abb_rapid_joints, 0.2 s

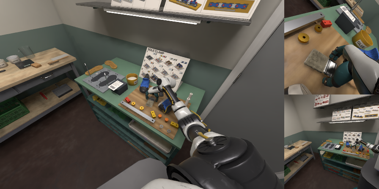R joints 25 33 74 55 -74 -44, 527 -407 26, 0 0 -100, 82 57 0, 63, tips 15 8 125, 24 86 125, 6 86 125, -10 40 66, -21 39 60. Torso joints 415. Base. Head -30 45. Camera 65 -46 670, 61 -35 -71, -50 -87 0
MoveAbsJ [25.1,32.6,74.1,55.2,-74.0,-44.3], vmax, fine, tool0;
g_MoveTo 63.0;
Set_thumb [15.0,7.7,124.7];
Set_index [24.1,85.5,125.3];
Set_middle [6.2,85.9,125.2];
Set_ring [-9.9,40.5,65.9];
Set_little [-21.2,39.3,59.8];
Set_torso [414.7];
Set_base [0.0,0.0,0.0];
Set_head [-30.0,44.9];

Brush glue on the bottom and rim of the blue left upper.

MoveAbsJ [25.2,32.5,73.5,55.2,-73.7,-44.8], vmax, fine, tool0;
g_MoveTo 63.4;
Set_thumb [15.0,7.8,124.7];
Set_index [24.0,85.6,125.2];
Set_middle [6.2,86.1,125.2];
Set_ring [-9.9,40.6,66.1];
Set_little [-21.7,39.5,59.5];
Set_base [0.1,0.0,0.0];
Set_head [-29.9,44.9];
